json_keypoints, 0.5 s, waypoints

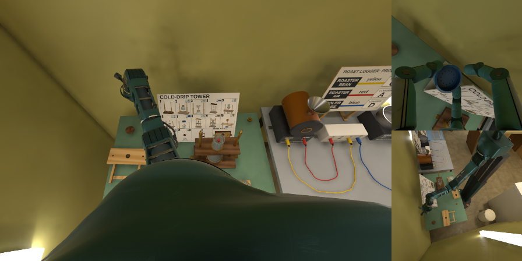R 700 88 997, 48 -26 -84, -4 -96 27, 49, tips 0 -37 152, 20 12 149, -33 19 152. Base. Camera 93 -16 1660, 46 -12 -88, -25 -97 0
{"arm": {"points": [642.0, 119.0, 1097.0, 701.7, 121.7, 987.3, 698.6, 54.9, 1005.9], "thumb": [0.0, -37.3, 152.4], "index": [20.3, 11.7, 149.1], "middle": [-33.1, 19.1, 152.3]}, "base": [0.0, 0.0, 0.000]}

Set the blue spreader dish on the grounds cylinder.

{"arm": {"points": [602.1, 51.8, 1174.7, 660.1, 39.6, 1066.8, 650.7, -12.4, 1081.6], "thumb": [0.0, -27.1, 150.0], "index": [20.0, 11.7, 149.0], "middle": [-20.3, 11.2, 149.0]}}
